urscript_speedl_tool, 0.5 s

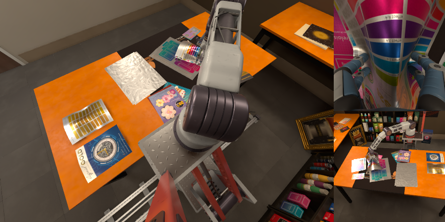R 305 699 823, 0 100 1, 53 -1 85, 94, tips 18 -54 147, 18 56 146, -18 54 146, -18 -56 146. Base. Camera 725, 0 92 40, 100 0 0

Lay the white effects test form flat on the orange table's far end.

speedl(in_tool([0.000, 0.000, -0.011, 0.00, 0.00, 0.00]), a=5)
rq_move(141)
set_thumb([0.000, 0.026, 0.000])
set_index([0.000, -0.041, -0.001])
set_middle([0.000, -0.042, -0.001])
set_ring([0.000, 0.041, -0.003])
set_base([0.000, 0.000, 0.000])
